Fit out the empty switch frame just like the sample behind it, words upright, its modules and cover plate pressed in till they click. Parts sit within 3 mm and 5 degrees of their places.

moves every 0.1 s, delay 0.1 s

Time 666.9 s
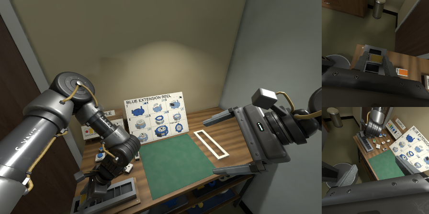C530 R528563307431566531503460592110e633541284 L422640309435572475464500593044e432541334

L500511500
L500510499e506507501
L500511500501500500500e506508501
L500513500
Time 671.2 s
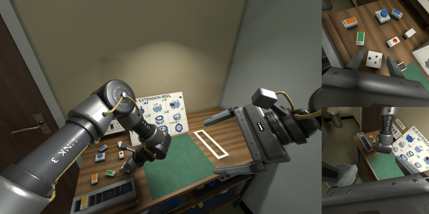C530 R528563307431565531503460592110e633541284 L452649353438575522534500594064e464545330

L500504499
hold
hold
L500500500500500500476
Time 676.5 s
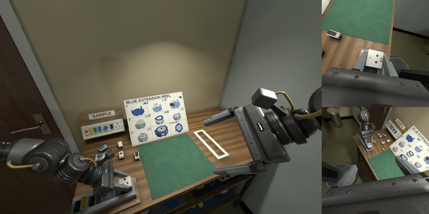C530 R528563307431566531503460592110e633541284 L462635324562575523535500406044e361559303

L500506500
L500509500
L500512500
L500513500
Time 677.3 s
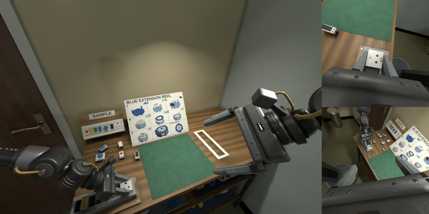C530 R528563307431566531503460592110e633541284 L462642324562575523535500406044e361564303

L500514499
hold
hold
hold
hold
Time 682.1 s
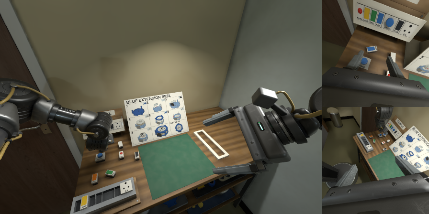C530 R528562307431566531503460592110e633540284 L416632377464571560586500551067e396541326

L480517521500477501500
L485519516500483501500
L490520511500488501500
L495516505500494500500
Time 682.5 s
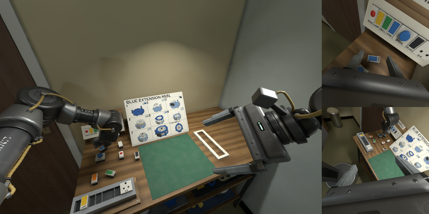C530 R528562307431566531503460592110e633540284 L409640385447571547567501574067e406549331

L497511502500498500500
L499506500
L500503499500500500500e504499501
Le503499501
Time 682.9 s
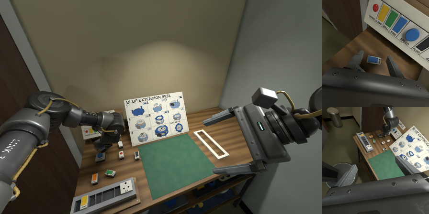C530 R528562307431566531503460592110e633540284 L408644386445571545564501577067e408553333

hold
hold
hold
L499509501
L499517502501499499490
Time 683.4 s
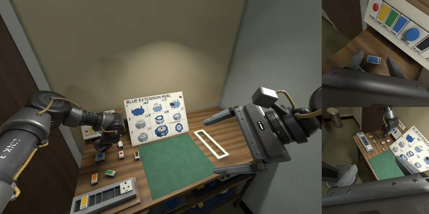C530 R528562307431565531503460592110e633540284 L408644386445571545564501577067e409553333

L500516501
L500509501
L500504500
hold
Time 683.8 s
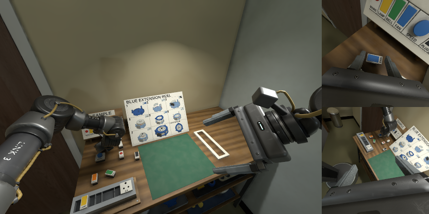C530 R528562307431566531503460592110e633540284 L408650387445571545563500578057e410558333

hold
L500500500500500500476
hold
hold
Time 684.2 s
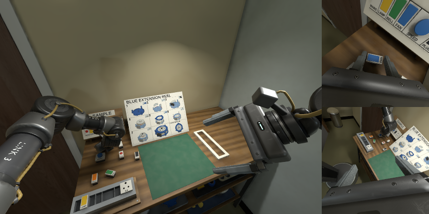C530 R528562307431565531503460592110e633540284 L408650387445571545563500577044e410558333

hold
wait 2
L501491499500501500500
L501481497500502500500
L504472490500508500500
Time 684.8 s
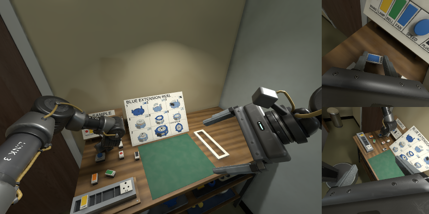C530 R528562307431566531503460592110e633540284 L408647386446571546564500577044e408555332

L507469481500515500500
L509473475500522500500e469469484
L510479472500526500500e465475481
L512485469499527500500e456489477
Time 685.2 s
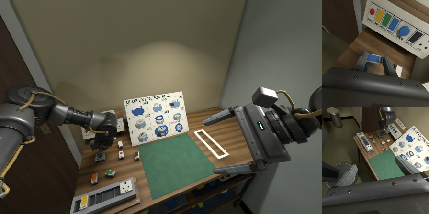C530 R528562307431565531503460592110e633540284 L410637380456570556578500562044e400545329

L513489468499527500500e449503473
L513491468500527500500e444511467
L512492469500526499500e441519460
L511494471500524499500e444523457
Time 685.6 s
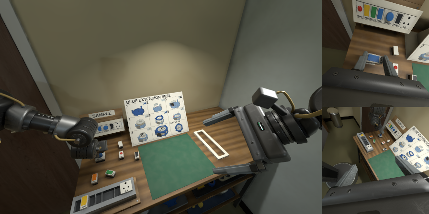C530 R528562307431565531503460592110e633541284 L416631366481571568596500527044e380544317

L511496472500523500500
L511496473500522500500
L511497474500521500500
L511498473500522499500
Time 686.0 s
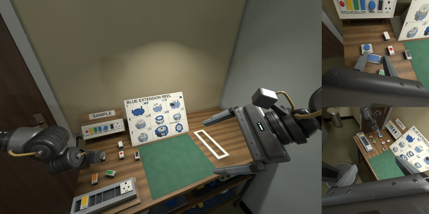C530 R528562307431565531503460592110e633541284 L421629354504571570600500494044e360553300

L511499471500523499500
L512499469500525500500
L513499467500527500500
L514500467500528499500
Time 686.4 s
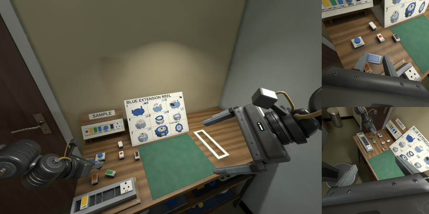C530 R528562307431566531503460592110e633541284 L426629342527571565592500462044e347561280

L514502468500528499500
L513503468500528499500
L512504469500528500500
L511505473500525500500
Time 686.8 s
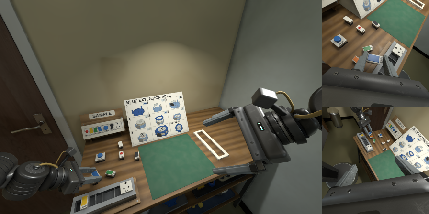C530 R528562307431565531503460592110e633541284 L431629328551571549570500428044e342564265

L509507477500522500500
L507507481499518500500
L505506486499513500500
L504506491500508500500
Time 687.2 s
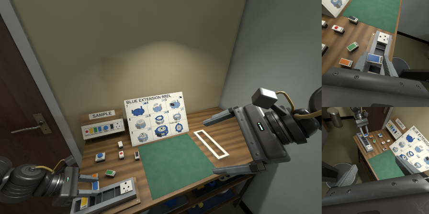C530 R528563307431566531503460592110e633541284 L435631317564571530543500410044e341565263

L502506494500504500500
L501504497
hold
hold
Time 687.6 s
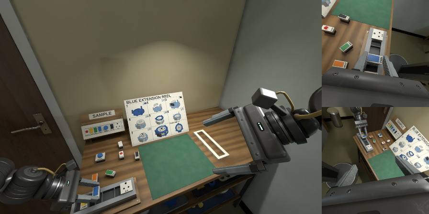C530 R528562307431566531503460592110e633541284 L436634314566571525535500406044e341565263

L500500500
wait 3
L500505500
L500511500
L500513500
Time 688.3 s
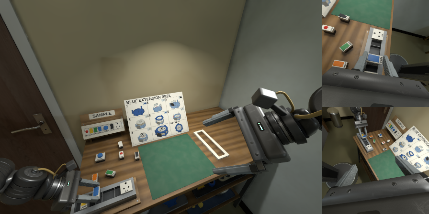C530 R528562307431565531503460592110e633541284 L436635315566571525536500407044e342565264

L500512500
L500512500
L500512500
L500511500
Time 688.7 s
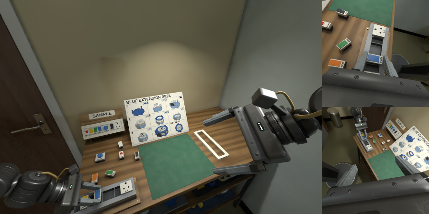C530 R528562307431566531503460592110e633541284 L436641315566571525536500407044e342567266

L500510500
L500512500500500500500
L500514500
L500514500
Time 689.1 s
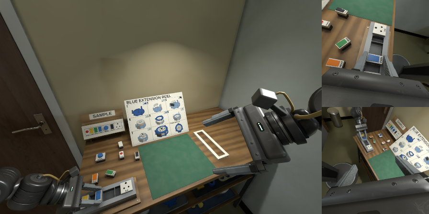C530 R528563307431565531503460591110e633541285 L436642316567569526536501407044e342567267

hold
hold
L500509500
L500504500
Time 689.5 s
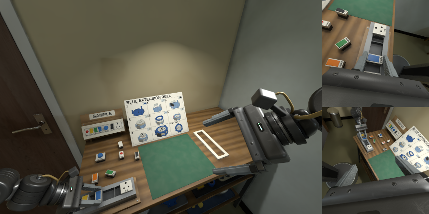C530 R528563307431565531503460591110e633541285 L436642315568569526536501407044e342567266

L500502500
L500499500
hold
hold
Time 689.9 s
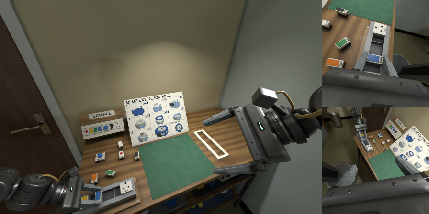C530 R528562307431566531503460592110e633541284 L436642315567570526536500407044e342567266

L500499500499500500515
hold
hold
hold
hold
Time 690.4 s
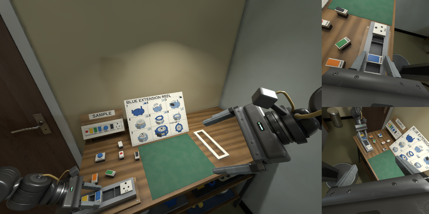C530 R528562307431565531503460592110e633541284 L437642315567570526536500407059e342567266

hold
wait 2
L501490500
L502480503
L509477516500501501500
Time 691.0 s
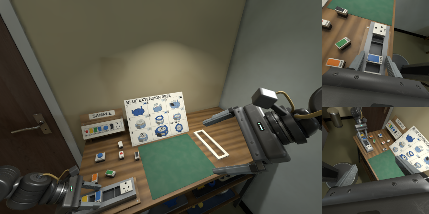C530 R528562307431566531503460592110e633541284 L437639315567570525536499407059e342566265

L516480532500502501508
L524485546500503501500
Re499500500 L527491554499503501500e526489560
L529496557500503501500
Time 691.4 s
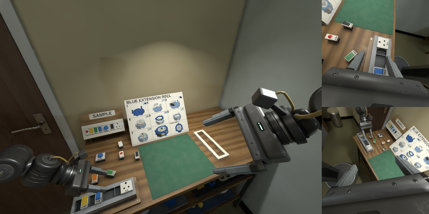C530 R528562307431566531503460592110e633541284 L443632327566571523533500406067e346564278

L529500557500503502500
L529505556500503502500
L528510555500503501500
L525515549501503501500e538505539
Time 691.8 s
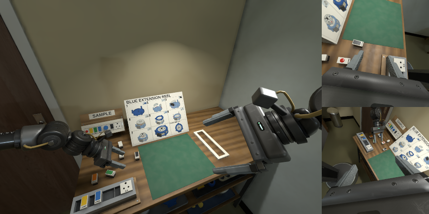C530 R528562307431566531503460592110e633540284 L455632351566573519528500404067e361561303

L520519541501502501500e534507531
L513521529e526507523
L508521517500501500500e518510513
L503517508
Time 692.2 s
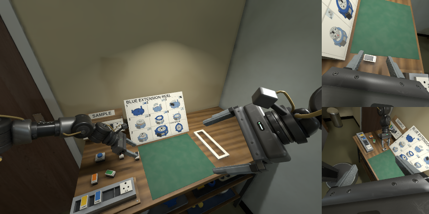C530 R528562307431566531503460592110e633540284 L464639369566573517525500403067e376563316

L501513503
L499507501
hold
hold
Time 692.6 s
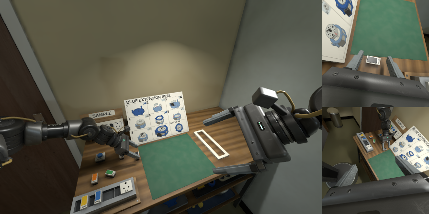C530 R528562307431566531503460592110e633540284 L465644371566573516524500403067e379566319

hold
hold
L500509500500499500500
L500516500500498500490
L500515500
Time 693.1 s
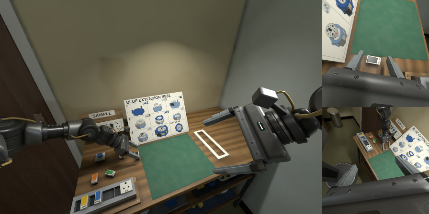C530 R528562307431565531503460592110e633540284 L465645372566573517525500403067e379567319

L499508501
L499504500
hold
hold
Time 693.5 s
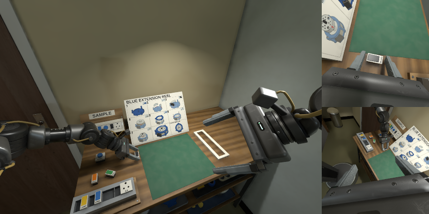C530 R528562307431566531503460592110e633540284 L465650372566573518526500403057e379570319

L501500500500500500476
hold
L500500500
hold
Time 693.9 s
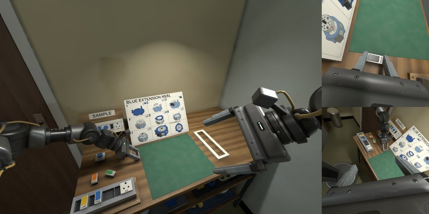C530 R528562307431566531503460592110e633540284 L465650372566573518526500403044e380570319

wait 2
L500492499
L499482497
L498473491
L496469481500499500500
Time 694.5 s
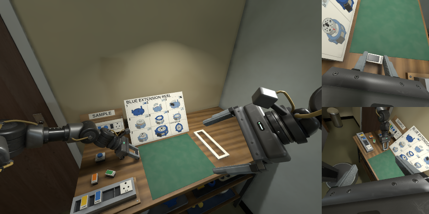C530 R528562307431566531503460592110e633540284 L465647371566573518526500403044e378568318

L493469468500498500500
L490473458500498500500
L489480452500498500500e471489473
L489487449499498500500e472493472
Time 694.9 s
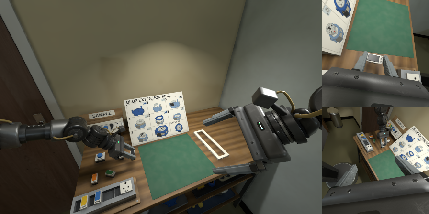C530 R528562307431565531503460592110e633540284 L461633356565573520529501404044e366561308

L489492448499498499500e474498470
L488496448499498499500e474502468
L489499454500497500500e480504473
L491503459e484505478
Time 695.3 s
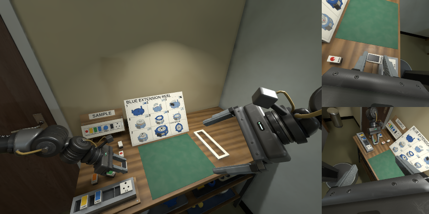C530 R528562307431565531503460592110e633541284 L457630337565573522532500405044e357561298

L493506468500499500500e489505481
L495508477499499500500
L497508487
L499507493
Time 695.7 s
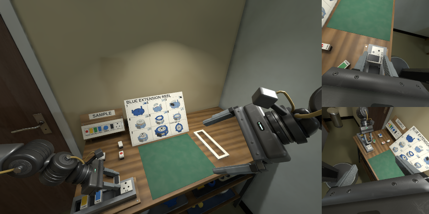C530 R528562307431565531503460592110e633541284 L454633322564573524535500406044e352563289

hold
L500502499
hold
hold
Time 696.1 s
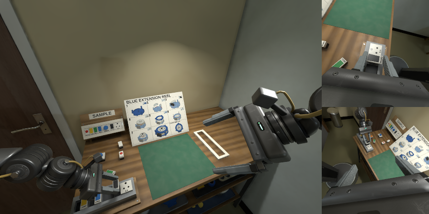C530 R528562307431566531503460592110e633541284 L453634321564573523535500406044e351564289

hold
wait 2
L500504500501499500500
L500509500501498500500
L500512500
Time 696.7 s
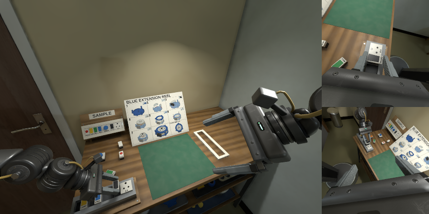C530 R528562307431565531503460592110e633541284 L453636321563573525536500407044e352565289

L500513500
L501512500
L500511500
L500511500
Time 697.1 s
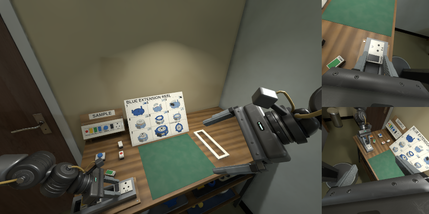C530 R528562307431566531503460592110e633541284 L454641321563573525536500407044e352567290

L500511500
L500512500
L500514500
L500515500
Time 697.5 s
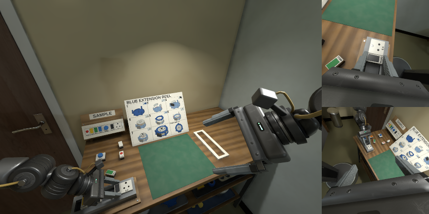C530 R528562307431565531503460591110e633541285 L453642322564572526536501407044e352569290

hold
hold
L500509500
L500504500
L500501500
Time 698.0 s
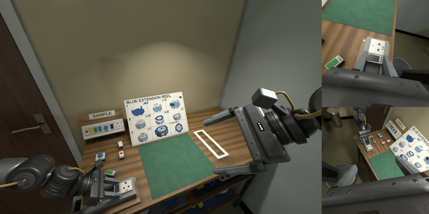C530 R528562307431565531503460592110e633541284 L453642321564572526537501407044e351569289

L500499500
hold
hold
hold
L500498500499500500515
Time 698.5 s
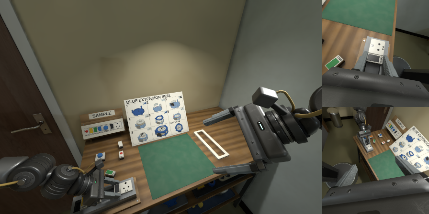C530 R528562307431566531503460592110e633540284 L454642321564573525536501407044e352569289

hold
hold
hold
L500501500
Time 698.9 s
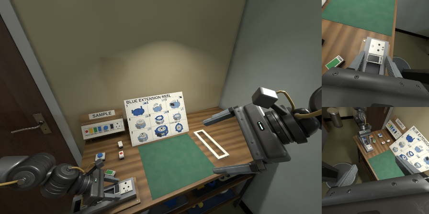C530 R528562307431565531503460592110e633540284 L454641321564573525537500407059e352569289

hold
hold
hold
L500491500
L498482501500498501500
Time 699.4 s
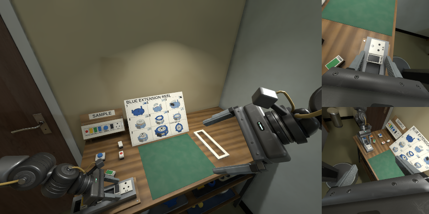C530 R528562307431566531503460592110e633541284 L454642321564573525536500407059e352569289

L494482507500491501500
L490488514500483500508
L486493520500477500500e500493500
L484496522500474501500e503493507
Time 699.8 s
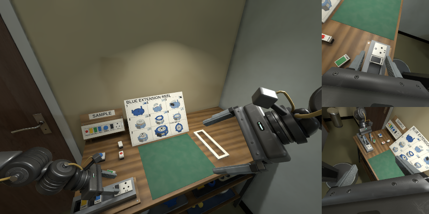C530 R528562307431565531503460592110e633541284 L451635324559573533548500412059e351566288

L482499525500472501500
L482502525499472501500
L482505525499473501500
L482507524499473501500
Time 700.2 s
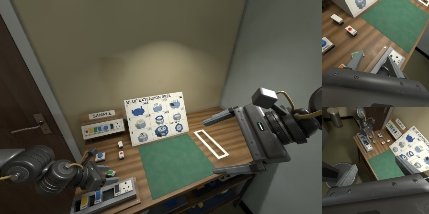C530 R528562307431566531503460592110e633541284 L443635336539574554581500442067e355563295

L485509520499476501500
L488510517500480501500e526490533
L491512513500484501500e525492528
L493514510500488500500e519498520
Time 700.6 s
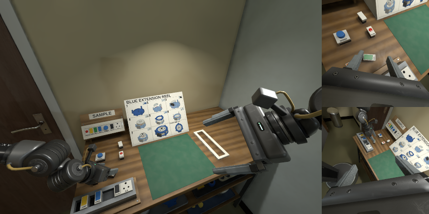C530 R528562307431566531503460592110e633541284 L437638343521575563595500468067e362560304

L495514505500493500500
L496512502
hold
L500502499
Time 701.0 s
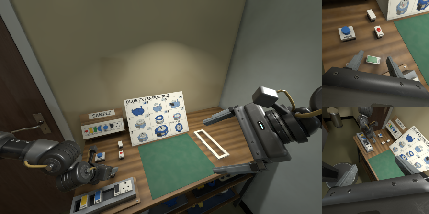C530 R528562307431565531503460592110e633540284 L435643346513575565598500480067e367561309

hold
hold
hold
hold
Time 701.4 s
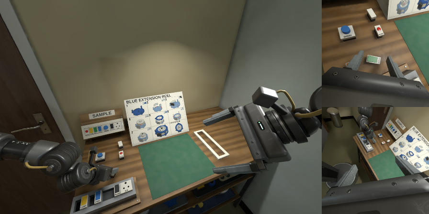C530 R528562307431565531503460592110e633540284 L435644346513575565598500480067e367562309

L499509501
L500517501499499500490
L499516500
L500509500
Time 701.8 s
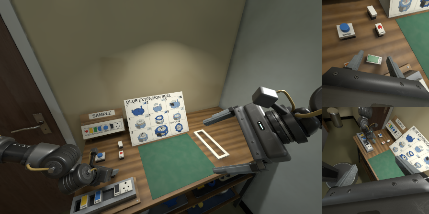C530 R528562307431566531503460592110e633540284 L435647347512576564598500480067e367565309

hold
hold
L501500499
L501500500500500500476
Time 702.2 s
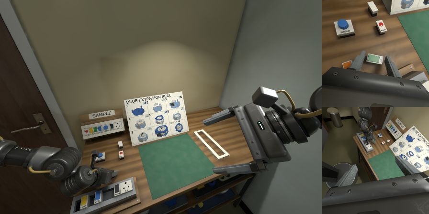C530 R528562307431566531503460592110e633540284 L435650346512576564598500481057e366567308

hold
L500501500
hold
hold
